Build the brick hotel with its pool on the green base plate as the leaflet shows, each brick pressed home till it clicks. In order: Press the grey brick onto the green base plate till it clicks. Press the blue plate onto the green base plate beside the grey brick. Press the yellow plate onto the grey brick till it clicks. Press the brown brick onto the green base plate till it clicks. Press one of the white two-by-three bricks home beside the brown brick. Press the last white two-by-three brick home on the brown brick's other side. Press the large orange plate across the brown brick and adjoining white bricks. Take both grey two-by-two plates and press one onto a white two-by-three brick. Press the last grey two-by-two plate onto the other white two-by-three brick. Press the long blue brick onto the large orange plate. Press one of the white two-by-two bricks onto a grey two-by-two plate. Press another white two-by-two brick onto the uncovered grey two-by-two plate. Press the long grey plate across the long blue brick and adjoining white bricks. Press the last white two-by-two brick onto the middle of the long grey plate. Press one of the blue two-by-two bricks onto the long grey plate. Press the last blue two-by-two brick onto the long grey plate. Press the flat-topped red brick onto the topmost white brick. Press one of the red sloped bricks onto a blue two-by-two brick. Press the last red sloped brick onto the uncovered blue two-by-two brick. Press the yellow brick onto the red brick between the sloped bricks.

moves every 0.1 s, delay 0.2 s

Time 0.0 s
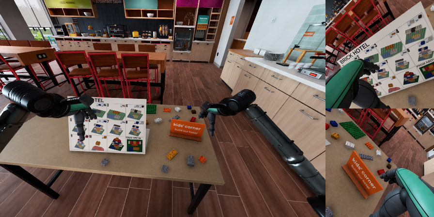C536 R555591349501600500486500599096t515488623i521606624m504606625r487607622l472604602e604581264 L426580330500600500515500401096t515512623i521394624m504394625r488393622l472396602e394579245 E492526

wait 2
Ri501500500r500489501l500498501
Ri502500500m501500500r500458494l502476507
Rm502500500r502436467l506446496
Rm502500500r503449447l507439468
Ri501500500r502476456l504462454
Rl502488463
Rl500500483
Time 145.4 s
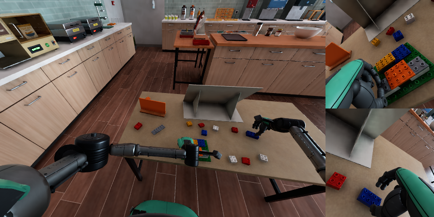C545 R642643347500600500542500591042t515518624i523575626m507576625r490540566l478539560e605581246 L531647319500600500492500400001t517467607i519444608m506456574r490460566l479461560e444583289 E507540

Lt500497500
L500501499502500500500t500496500
L500503499503501500500t500496500
L500507499t500495500
L499510499500500501500t500500499i500501499
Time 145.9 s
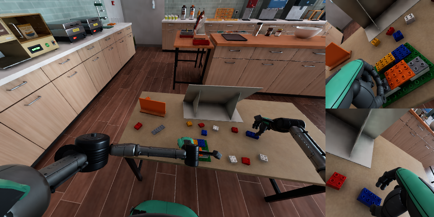C545 R642643347500600500542500591042t515518624i523575626m507576625r490540566l478539560e605581246 L531647319500600501492501400000t518462607i519448608m506456574r490460566l479461560e444583288 E507540

L499512499t500498498i500504498m500500499r500500499l500500499
L499512500t501496497i501506497m500500497r500500497l501500497
Lt501494497i501506498
Lt501494498m500500498
L499504498t501498499i500501500
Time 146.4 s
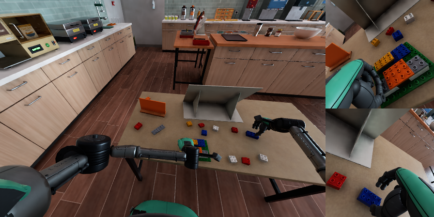C545 R642643348500600500542500591042t515518624i523575626m507576625r490540566l478539560e605581247 L531649320500600503492503400000t517461605i520449605m506456573r490460565l479461559e445584288 E507540

L499497498498500501500t500503501i499494502m500500502r500500502l500500501
L500485499497500500500t500507502i498490502l500500502
L500472500498500500500i498490502m500500502r500500502e496491508
L499469499t500505501i499494501m500500502e497489509
L499475500r500500501l500500501
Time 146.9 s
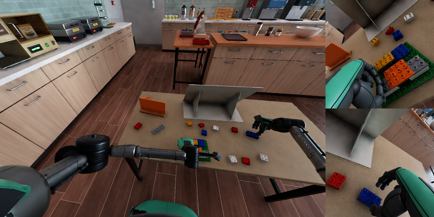C545 R641643347500600500542500591042t515518624i523575626m507576625r490540566l478539560e605581246 L531647319500600501492501400000t517463605i519445607m506456573r490460565l479461558e444584288 E507540

L500486501
R500500500
hold
hold
R499509499500501500500
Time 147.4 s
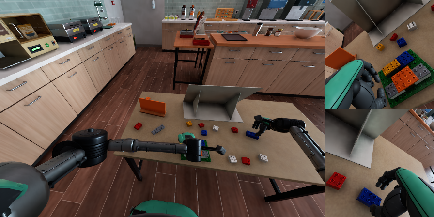C545 R642643347500600500542500591042t515518624i523575626m507576625r490540566l478539560e605581246 L531637319500600500491500400005t517468606i518439608m506456574r490460566l479461559e443581291 E507540

R498518498t500503500i500497500m500497500
R498521499t500505500i500495500m500495500
R500516500t500505500i500495500
R500509500t500505500i500494500m500495500
Rt500504500i500494500m500495500
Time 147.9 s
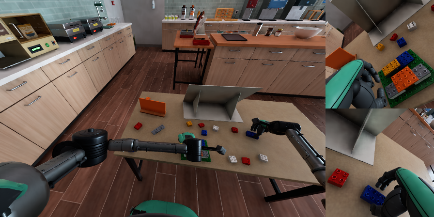C545 R641649347500600500543500590037t515521624i523572626m507573625r490540566l478539560e603583247 L531637319500600500492500400005t517468606i518439608m506456574r490460566l479461559e443581291 E507540

Rt500504500i500494500m500495500
Rt500499500i500500499m500498500
Rt501515496i499493498m499494498r500500498l501500499
Rt503530490i498486496m499488495r500500497l501500497
Rt505540483i498480493m499483492
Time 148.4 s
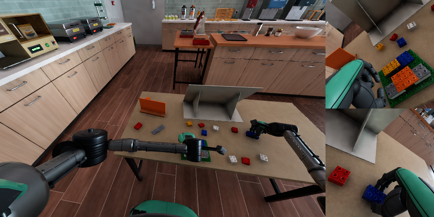C545 R641651347500600500543500590029t515523625i524567626m507567626r490540566l478539560e603583248 L531637319500600500492500400005t517468606i518439608m506456574r490460566l479461559e443581291 E507540

Rr500500497l501500497
R499498499i497479493m499482492r500500497l501501497 L498499501499499500500t500503500i500497500
R496489499r500500497 L489495511499494500500t500508500i499492500
R489480497500499500500r500500497l500500498 L477492523500488500500t499510500i498488500
R473479492500497500500r500500497l500500498 L468489532500483500500t499509501
